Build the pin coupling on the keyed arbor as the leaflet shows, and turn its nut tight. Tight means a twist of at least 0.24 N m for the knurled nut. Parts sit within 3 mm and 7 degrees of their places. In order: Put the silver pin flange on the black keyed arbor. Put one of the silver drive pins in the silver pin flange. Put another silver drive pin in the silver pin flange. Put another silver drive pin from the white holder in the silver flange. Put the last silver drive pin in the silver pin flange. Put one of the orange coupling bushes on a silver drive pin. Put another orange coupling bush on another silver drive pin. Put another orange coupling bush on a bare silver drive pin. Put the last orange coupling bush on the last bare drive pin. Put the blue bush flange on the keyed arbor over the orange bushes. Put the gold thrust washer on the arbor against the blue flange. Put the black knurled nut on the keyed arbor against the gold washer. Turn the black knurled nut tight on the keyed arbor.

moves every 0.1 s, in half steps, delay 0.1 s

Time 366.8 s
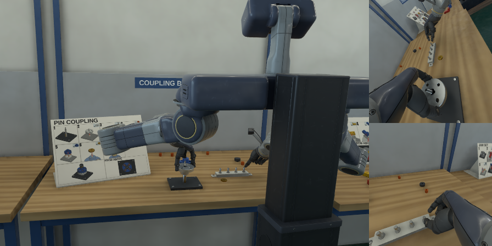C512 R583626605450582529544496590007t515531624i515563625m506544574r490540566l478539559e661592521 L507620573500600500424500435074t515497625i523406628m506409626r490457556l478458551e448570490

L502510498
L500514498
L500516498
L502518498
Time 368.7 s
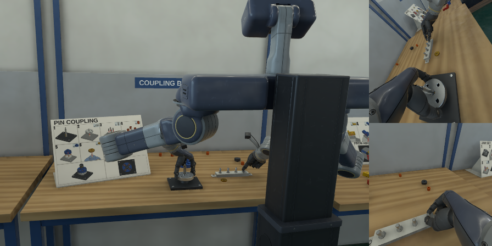C512 R580631606450582529544495590000t515536625i516557626m506544574r490540566l478539559e658595521 L507629573500600500424500435080t514501625i523406628m506406626r490457556l478458551e450575489

Rt501507497 L500498498i501490497r500501504l501502505
R500500498t500509497i501492497m500500497r500500497l501500497 L500494498t501502500l500501503
Rm500500497r500500497 L500488498r500503504l500500502
Rm500500497r500500497l500500498 L502472498r500502504l500500502
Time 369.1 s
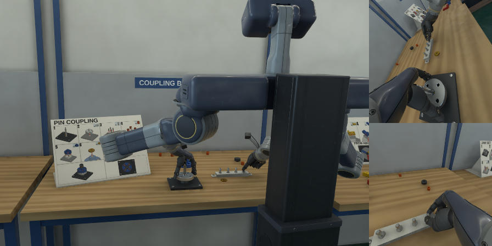C512 R580631606450582529544495589000t515537624i516556625m506544571r490540563l479539557e658595521 L507629573500600500424500435096t515509624i524398626m506397626r490458561l479461555e450575489

Rt501508498m500500497r500500497l500500498 L502450498i500499500r500501504e493474505
L500424498499494496500l501500502e486458502
Rm500500497r500501498l500501498 L495410497501482492500
L474434488499458482500l500500502
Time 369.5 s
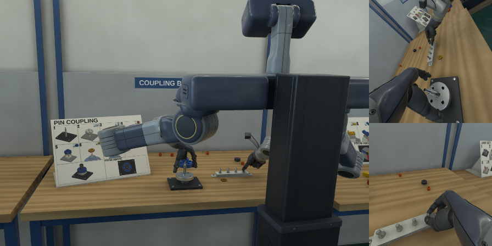C512 R580631606450582529544495589000t515537624i516556625m506544568r490540560l479539554e658595521 L507619573501600500425501434096t515509624i524397625m506397626r490460565l479461558e448569489

L450470480497436472500
Rm500500498r499501499l500501499 L424498471496426468500m501500500l500500501e474524401
L406510462496424468500e480524388
L404514460498424468500
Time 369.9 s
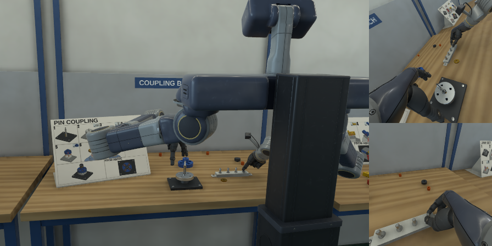C512 R580631606450582529544495589000t515537624i516556625m506544565r490541558l478541553e658595521 L497610569518598503460510409096t515509624i524397625m506397626r490460566l478461559e442569474

L406514462498424468500
L406516460496426468500
L406518460497428470500e524536417
L425522465497430472500e530540438
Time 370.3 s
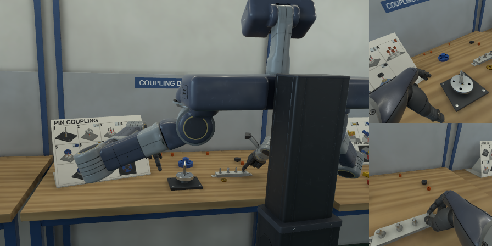C512 R580631606450582529544495589000t515537624i516556625m506544564r490541558l478541552e658595521 L476613561537591518520511403096t515509624i524397625m507397626r490460566l479461559e443578450

L451526474497436474500e534548462
L478532488497456482500
L495536497498478490500
L500524498499490496500
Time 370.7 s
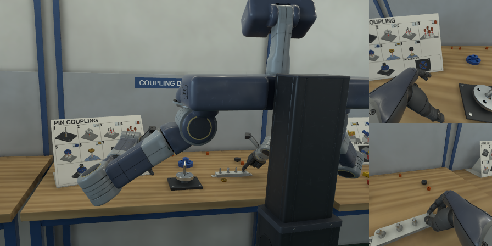C512 R580631606450582529544495589000t515537624i516556625m506544564r490541558l478541552e658595521 L464619556542584534561501421096t515509624i524397625m507397626r490460566l479461559e450588440

L502508498
hold
hold
R502480498e506486511
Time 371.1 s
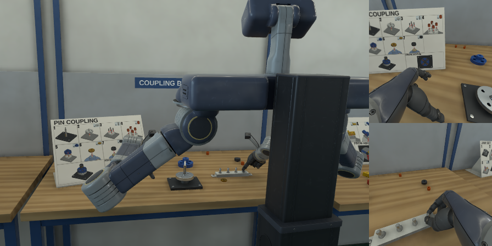C512 R580631606450582529544495589000t515537624i516556625m506544564r490541558l478541552e658595521 L464622556542583536565500424096t515509624i524397625m507397626r490460566l479461559e452591440

R497458496500498500500
R481436487500496500500
R459426475500494500500e492472534
R428444458500492500500e471482542 L500498498
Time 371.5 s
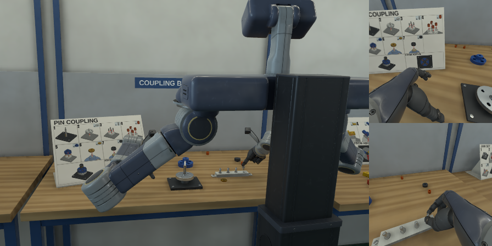C512 R578623605450582528543495590000t515537624i516556625m506544564r490541558l478541552e659591524 L464622557542584536565500424096t515509624i524397625m507397626r490460566l479461559e452591440

R401470444500492500500e447502544
R387488437500494500500e429512545
R387492435500494500500e421510545
R389494434500492500500e414506542
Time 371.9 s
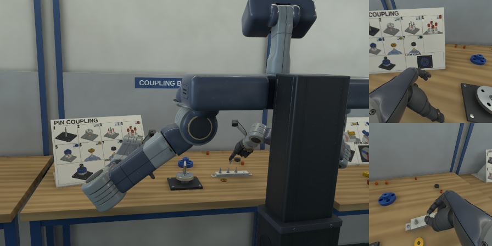C512 R558615594449582526538495592000t515537624i516556625m506544564r490541558l478541552e648590534 L464622557542584536565500424096t515509624i524397625m507397626r490460566l479461559e452590440

R389496434500492500500e407502539
R389494434500494500500e398500532
R389494436500494502500e395496525
R396498439500494502500e397494516
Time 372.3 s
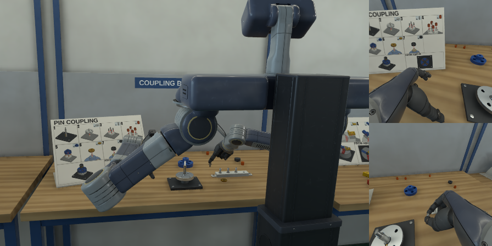C512 R533614580448582523533495594000t515537624i516556625m506544564r490541558l478541552e628591542 L464622557542584536565500424096t515509624i524397625m507397626r490460566l479461559e452590440

R407506443500492500500e408494508
R443516463
R479524485500496502500
R497520496
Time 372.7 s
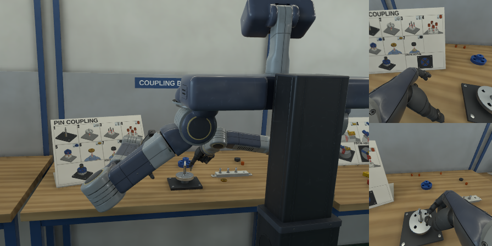C512 R514616569447582521529495596000t515537624i516556625m506544564r490541558l478541552e609590544 L464622556542584536565500424096t515509624i524397625m507397626r490460566l479461559e452590440

R504512499
R502506498
R502502498
hold
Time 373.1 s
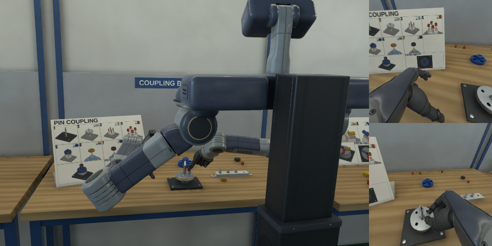C512 R513619569446582520528495596000t515537624i516556625m506544564r490541558l478541552e609592543 L464622557542584536565500424096t515509624i524397625m507397626r490460566l479461559e452590440

hold
hold
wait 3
R504498499
hold
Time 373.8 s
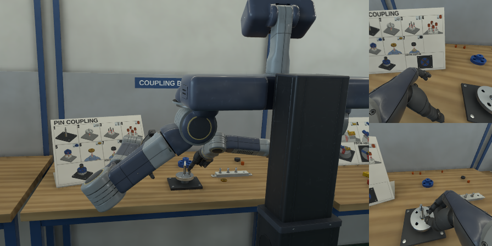C512 R513619569446582520528495596000t515537624i516556625m506544564r490541558l478541552e610592543 L464622556542584536565500424096t515509624i524397625m507397626r490460566l479461559e452590440

hold
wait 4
R504500497498500498500
R506502497496500499500
R504504497
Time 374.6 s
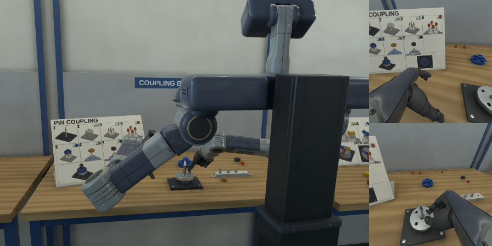C512 R513619569446582519528496596000t515537624i516556625m506544564r490541558l478541552e610592543 L464622557542584536565500424096t515509624i524397625m507397626r490460566l479461559e452590440

R504506497498500500500
R504508497
R502508498
R502508498
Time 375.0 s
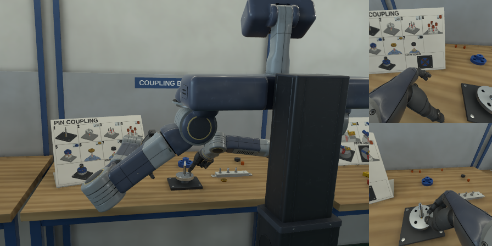C512 R514621568446582518528498596000t515537624i516556625m506544564r490541558l478541552e610592542 L464622557542584536565500424096t515509624i524397625m507397626r490460566l479461559e452590440

hold
R502502500
hold
hold
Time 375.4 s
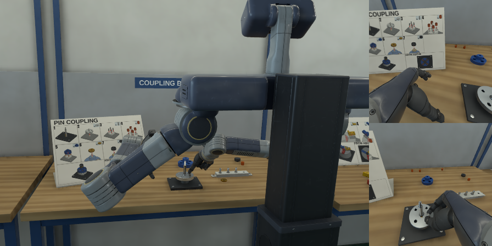C512 R513622568446582518528498596000t515537624i516556625m506544564r490541558l478541552e610593542 L464622557542584536565500424096t515509624i524397625m507397626r490460566l479461559e452590440

hold
R504502497t501504499i501496499
R504506497t501500500i500499500
R502506500t500498500i500501500
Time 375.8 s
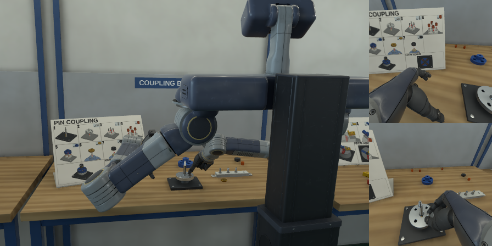C512 R513623568446582518528498596000t515537624i516557626m506544564r490541558l478541552e610593542 L464622557542584536565500424096t515509624i524397625m507397626r490460566l479461559e452590440

R502504500t500497500i500502500
Rt500497500i499504500
R504498497t500496500i499505500m500500502r500500502l500500502
R504494499l500500503
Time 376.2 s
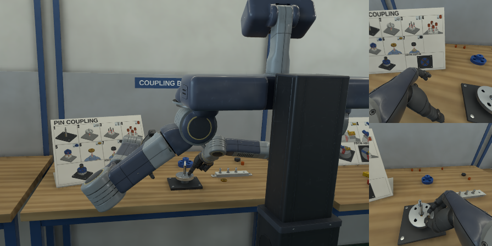C512 R513624568446582518528498596004t515533625i516560626m506544564r490541558l478541552e610594541 L464622557542584536565500424096t515509624i524397625m507397626r490460566l479461559e452590440

R502488500m500499507r501497504l501498505e499490508
R502470500500502500500m500500505r501498504e494482513
R508454501500506500500m500501504l500500502
R542458519500516500500m500500502r500500502l500500502
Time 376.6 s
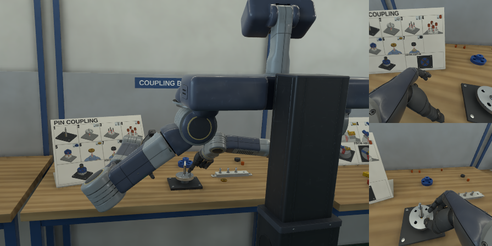C512 R514619568446582518529498596007t515531624i515563626m507544570r491539563l479539558e610592543 L464622557542584536565500424096t515509624i524397625m507397626r490460566l479461559e452590440

R578474539502528500500m500500502e537500502
R603492553502530500500r500500502e558506496
R612504559502528500500m500500502e571510487
R614510561500528500500r500501501e572512481
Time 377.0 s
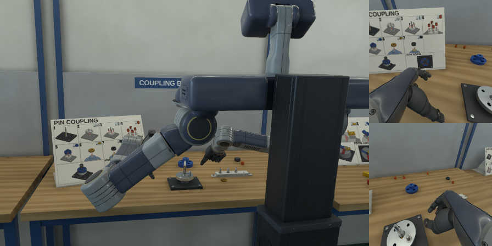C512 R531615578451582529547497588007t515531624i515563626m507544573r491539565l479539559e617592543 L464622556542584536565500424096t515509624i524397625m507397626r490460566l479461559e452590440

R612512561500530500500e568508480
R610512562502528500500r499501501e563506477
R610510560502528500500e559506475
R605516556502530498500e547506477
